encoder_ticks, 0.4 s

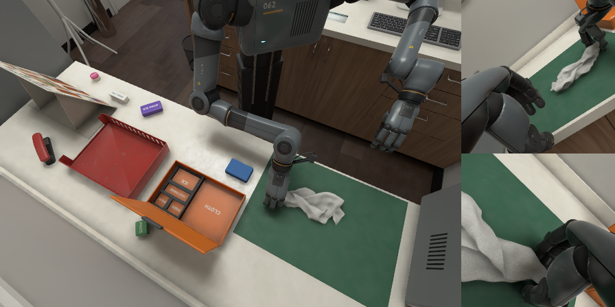R joints 19 22 -44 98 -8 -87 79, 562 -125 17, 1 1 -100, 86 -50 1, 36, tips 17 21 123, 26 73 125, 6 74 125, -15 72 121. L joints -6 77 -15 134 60 -33 8, 488 223 149, 20 -17 -97, -75 61 -26, 36, tips 17 -21 123, 26 -73 125, 6 -73 125, -15 -73 121. Torso joints 797. Base. Camera 747 -298 800, -45 5 -89, 22 97 -5
2264,2297,1548,3158,1962,1062,2950,36,17,21,123,26,73,125,6,74,125,-15,72,121,1974,2922,1878,3568,2727,1677,2142,36,17,-21,123,26,-73,125,6,-73,125,-15,-73,121,797,0,0,2048

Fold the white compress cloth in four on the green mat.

2262,2297,1546,3155,1962,1064,2951,0,20,55,113,25,55,121,6,63,122,-15,67,121,1975,2922,1879,3569,2727,1677,2142,36,17,-21,123,26,-73,125,6,-73,125,-15,-73,121,797,0,0,2048
